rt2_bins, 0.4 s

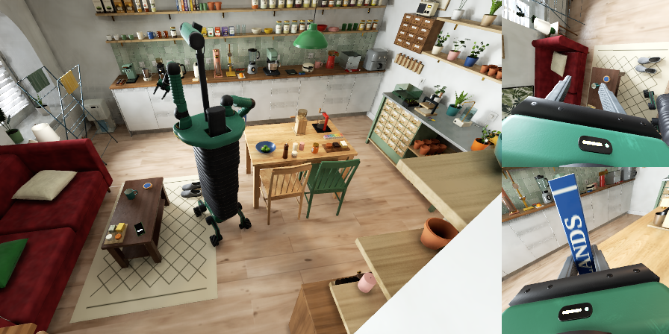R 401 -538 995, 52 -80 -31, -83 -55 4, 30. L 488 227 1427, 42 49 -76, -39 -66 -64, 64. Base. Camera -1567 583 2263, 64 -40 -66, -54 -84 -1

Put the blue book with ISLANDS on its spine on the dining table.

0 83 78 93 101 108 106 255 128 128 128 128 128 128 107 128 128 128
